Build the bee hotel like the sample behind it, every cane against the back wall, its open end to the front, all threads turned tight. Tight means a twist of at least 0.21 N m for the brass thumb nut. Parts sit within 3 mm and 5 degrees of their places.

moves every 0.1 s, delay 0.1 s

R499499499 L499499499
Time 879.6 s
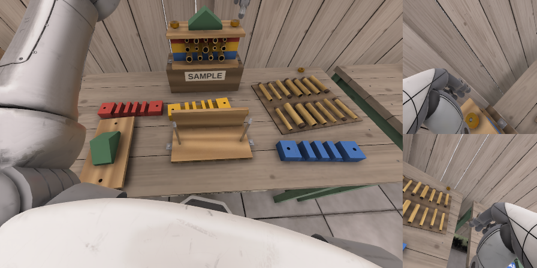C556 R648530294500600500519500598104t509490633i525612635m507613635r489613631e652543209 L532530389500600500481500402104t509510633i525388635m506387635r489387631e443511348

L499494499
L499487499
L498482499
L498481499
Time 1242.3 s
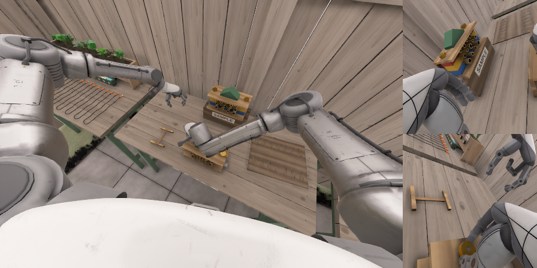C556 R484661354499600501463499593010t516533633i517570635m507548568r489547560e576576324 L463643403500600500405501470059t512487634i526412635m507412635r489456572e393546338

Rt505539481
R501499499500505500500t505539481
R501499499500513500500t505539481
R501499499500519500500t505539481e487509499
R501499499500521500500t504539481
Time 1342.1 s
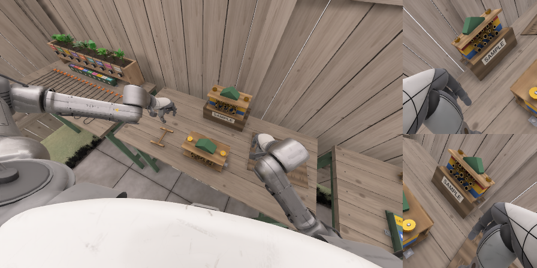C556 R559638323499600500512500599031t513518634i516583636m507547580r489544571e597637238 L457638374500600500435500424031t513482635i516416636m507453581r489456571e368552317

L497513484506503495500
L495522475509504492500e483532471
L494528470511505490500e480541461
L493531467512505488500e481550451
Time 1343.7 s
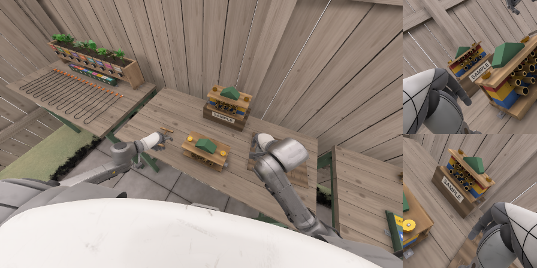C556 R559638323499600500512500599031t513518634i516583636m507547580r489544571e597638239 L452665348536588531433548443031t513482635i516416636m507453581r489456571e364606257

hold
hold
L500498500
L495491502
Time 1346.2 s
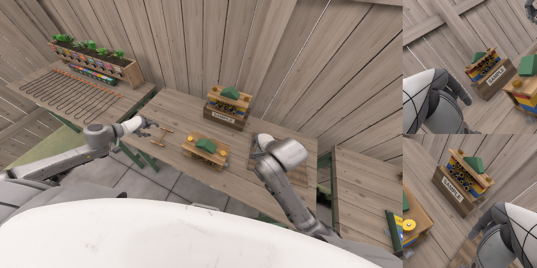C556 R559638323499600500512500599031t513518634i516583636m507547580r489544571e597638239 L436643356537588531433548443031t513482635i516416636m507453581r489456571e353586261

hold
hold
hold
hold
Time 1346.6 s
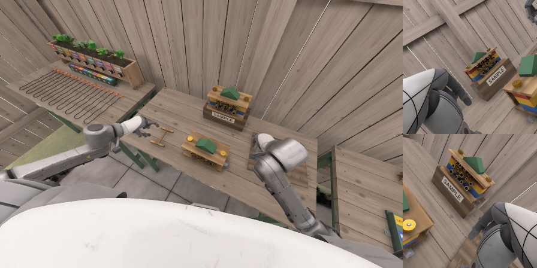C556 R559638323499600500512500599031t513518634i516583636m507547580r489544571e597638239 L436643356536588531433548443031t513482635i516416636m507453581r489456571e353586261

hold
hold
hold
hold
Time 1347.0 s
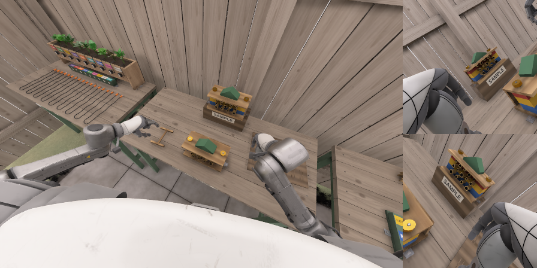C556 R559638323499600500512500599031t513518634i516583636m507547580r489544571e597638239 L436643356536588531433548443031t513482635i516416636m507453581r489456571e353586261

done
